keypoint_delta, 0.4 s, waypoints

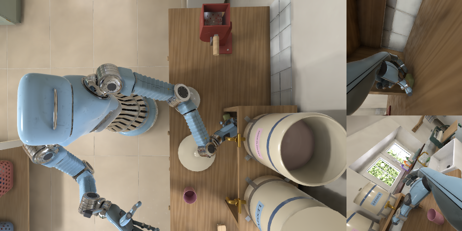R -119 716 -398, 86 -8 50, 51 1 -86, 108, tips 16 23 126, 25 155 127, 7 155 127, -11 156 122, -28 156 103. L 280 1040 -32, -9 82 56, -97 4 -23, 58, tips 16 -52 128, 26 -126 128, 6 -126 127, -9 -63 72, -21 -60 62. Camera 1072, -2 100 0, 100 2 0

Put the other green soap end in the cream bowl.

R500500500 L501516513503497506495497503t500499500i500500500m501500500r500500501l501500499
